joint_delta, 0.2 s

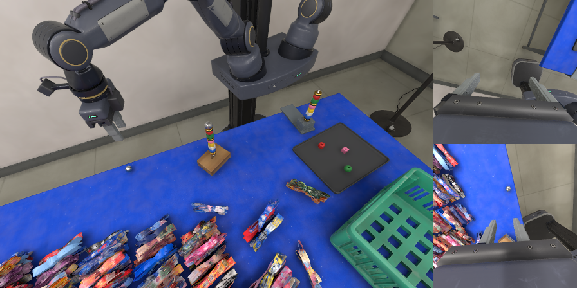R joints 52 26 -22 52 1 83 -138, 258 -715 230, -2 -4 -100, -93 37 0, 38. L joints 11 7 -3 78 -19 90 -14, 406 399 323, 0 0 -100, 0 -100 0, 110. Torso joints 536. Base. Camera 698 -641 607, -54 25 -80, 51 86 -8

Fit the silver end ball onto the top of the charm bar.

R570554509457540491455500 L500500500500499500500500 B500500500
